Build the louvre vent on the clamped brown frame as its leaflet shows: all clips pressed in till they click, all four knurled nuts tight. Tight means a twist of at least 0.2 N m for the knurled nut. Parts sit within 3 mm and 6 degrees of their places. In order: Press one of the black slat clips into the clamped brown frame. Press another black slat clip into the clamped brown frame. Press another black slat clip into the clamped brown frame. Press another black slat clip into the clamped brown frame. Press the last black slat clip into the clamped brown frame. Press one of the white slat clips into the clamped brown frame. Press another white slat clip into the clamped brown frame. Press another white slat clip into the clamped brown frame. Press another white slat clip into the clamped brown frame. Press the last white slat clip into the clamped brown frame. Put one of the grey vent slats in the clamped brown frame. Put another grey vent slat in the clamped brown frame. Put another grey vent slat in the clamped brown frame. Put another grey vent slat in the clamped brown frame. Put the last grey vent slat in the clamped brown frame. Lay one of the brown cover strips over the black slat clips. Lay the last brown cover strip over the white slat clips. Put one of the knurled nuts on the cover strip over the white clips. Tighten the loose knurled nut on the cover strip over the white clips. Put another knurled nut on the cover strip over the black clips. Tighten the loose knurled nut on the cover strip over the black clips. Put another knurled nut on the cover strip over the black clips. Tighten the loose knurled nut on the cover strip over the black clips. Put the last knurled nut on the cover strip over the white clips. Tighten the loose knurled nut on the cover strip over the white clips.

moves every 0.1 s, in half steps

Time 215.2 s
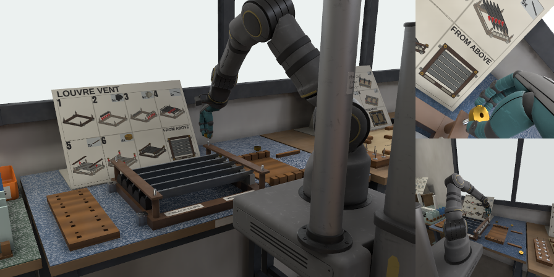C515 R499577547500600500464500593021t513522605i520555605m505556606e532493458

R503500501t499503499
Rt499502499i500501500
Rt500505499i500499501
Rt500508498i500497500m500495498
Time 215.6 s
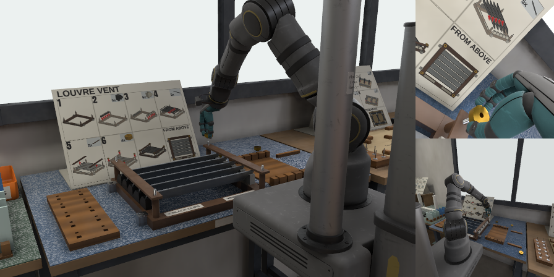C515 R500578547500600500464500593022t513522604i520556605m505556606e532492458

Rt500510498i499496499m500494498
Rt500509498
R501502502t500507499i500499500m500495499
R499510503t500506499
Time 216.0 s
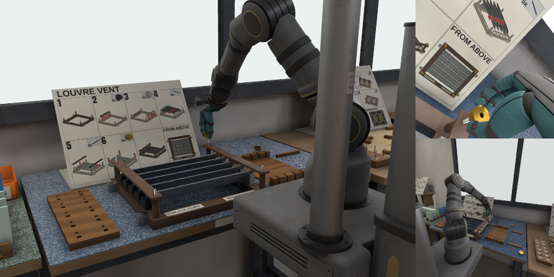C515 R500578547500600500464500593021t513522604i520555605m505556606e532492458

R499516503m500496498
R499520503t500504499m500496498
R501522502t500503500i499500500
R501522502t500502500m500497499
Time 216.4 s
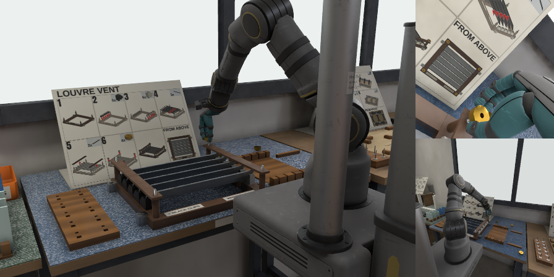C515 R499581547500600500464500593022t513521605i520555605m505556605e532493460

R503520501500522500500i500501500
R504516502497558499500
R501506502500580500500t499503499m500498500
R497498502503566501500
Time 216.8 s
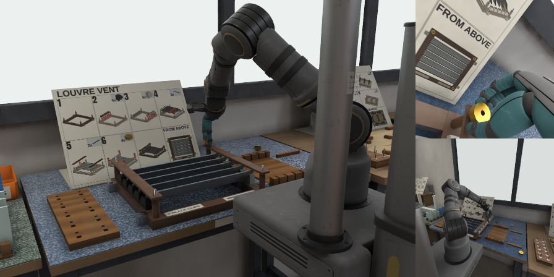C515 R500584547500600499493501600022t512521605i520556605m505555606e521500455

R496492501504538499500m500499500
Rt502503500i500499500m500498499
hold
hold
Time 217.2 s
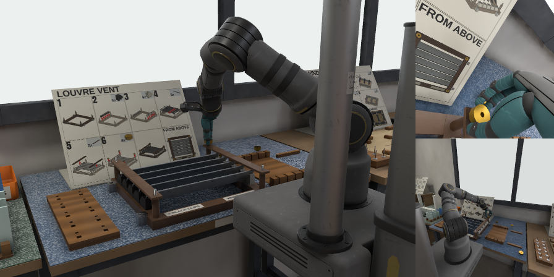C515 R500583547500600500503500600022t511521605i520556605m505556606e515507449

hold
Rt501501500m500499500
R501498502t500499500m500501500
Ri500501500
R501498502t500498500i500503500m500502500
R501498502t500498500i500504500m500503500
Rt500496500i500505500m500504500
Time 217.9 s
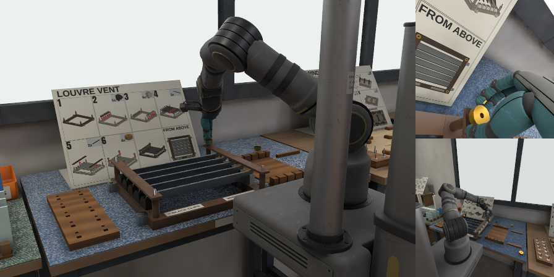C515 R499583547500600500503500600028t511518605i520559605m505559606e515507449

Rt501492500i500509500m500509500
Ri500508500
Rm500506499
Rt501498499m500502499
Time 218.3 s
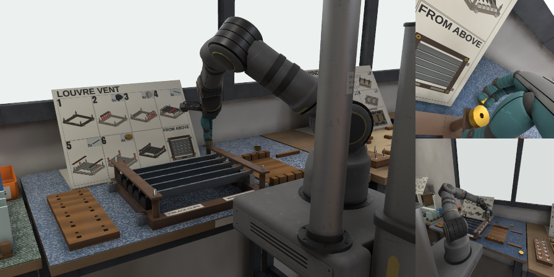C515 R499583547500600500503500600043t512512605i520567605m505567606e515507449

hold
hold
R495500521
R485500546
R485502556
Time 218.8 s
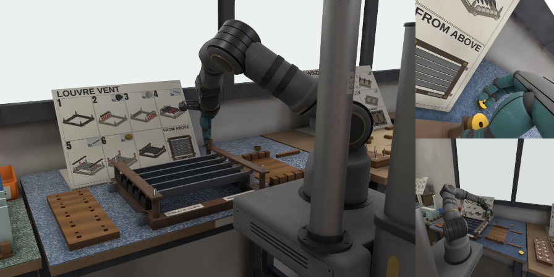C515 R498583551500600500503500600046t513509604i520567605m505568605e515508452

R490500550
R505500540t500506500
R524500535t498508500e504506527
R535500522t496509500
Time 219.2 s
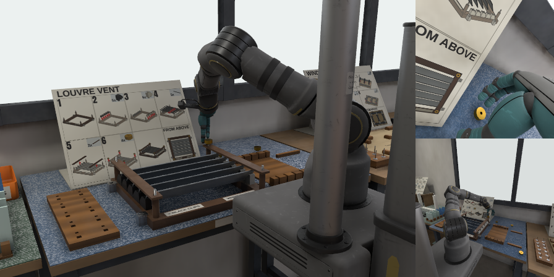C515 R498583557500600500503500600047t520508604i520567605m505568605e514511458

R542500508500500500500t493508500
R541500489
R531500471t490500500
R513500465t493497500
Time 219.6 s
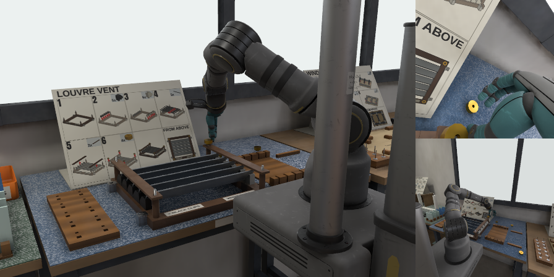C515 R504583556500600500504500600037t510518604i520567605m505568605e516508458

R499502467t496494500
R485500478t500493501
R474500491t502494501
R466500504t504494501
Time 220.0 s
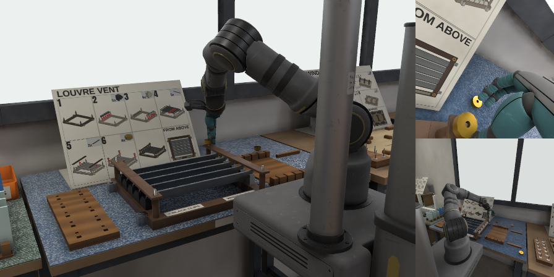C515 R502583552500600500503500600044t504511604i520567605m505568605e516507454

R462500511t507496500
R467500520t511500501
R479500526t514506501
R498498533t515512501
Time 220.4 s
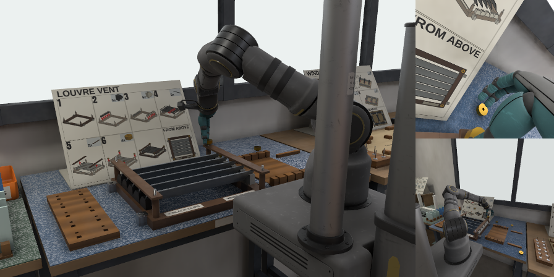C515 R497583554500600500503500600055t513500604i520567605m505568605e514511455

R519500535t509516500
R533500524t503515500
R540500509t499510500
R538500489
